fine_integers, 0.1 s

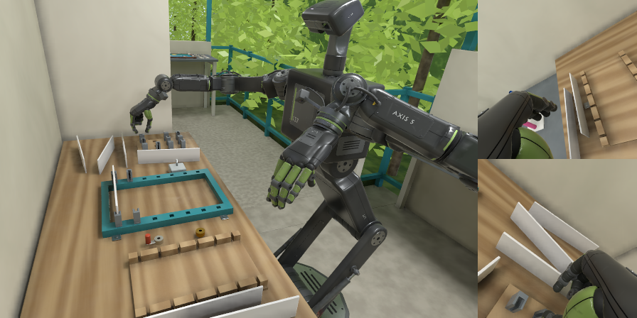R 563 -497 949, 0 -1 -100, 100 -1 0, 15, tips 15 26 124, 15 68 125, 6 43 74, -10 40 66, -21 39 60. L 349 338 1106, -1 0 -100, -97 -25 1, 96, tips 15 12 123, 21 -106 124, 4 -106 125, -13 -107 122, -28 -104 102. Base. Camera 687 793 1434, -38 -82 -43, -92 39 7
56321,-49710,94947,22264,22118,-102,1519,1491,2557,12405,1513,6802,12520,648,4349,7384,-989,4011,6614,-2142,3898,5976,34870,33765,110644,24821,-19233,-152,9600,1503,1197,12309,2111,-10565,12424,398,-10618,12530,-1256,-10691,12154,-2814,-10436,10223,0,0,0

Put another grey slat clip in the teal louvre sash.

55658,-51985,93796,22266,22110,-129,1452,1479,2519,12397,1494,6824,12510,642,4360,7387,-1004,4022,6587,-2108,3913,5929,34870,33765,110639,24825,-19235,-149,9600,1501,1195,12310,2112,-10563,12425,398,-10616,12531,-1257,-10692,12153,-2815,-10435,10223,-12,-13,2
